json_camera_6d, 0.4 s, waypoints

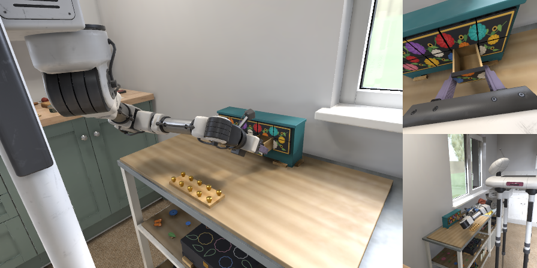R 188 49 775, 63 27 73, 70 21 -69, 59. Base. Camera 427, -8 -93 -36
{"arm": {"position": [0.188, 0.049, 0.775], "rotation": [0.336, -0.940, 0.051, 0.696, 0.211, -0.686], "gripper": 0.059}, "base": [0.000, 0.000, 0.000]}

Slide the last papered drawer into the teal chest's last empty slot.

{"arm": {"position": [0.190, 0.047, 0.778], "rotation": [0.344, -0.937, 0.057, 0.695, 0.214, -0.686], "gripper": 0.044}, "base": [0.000, 0.000, 0.000]}
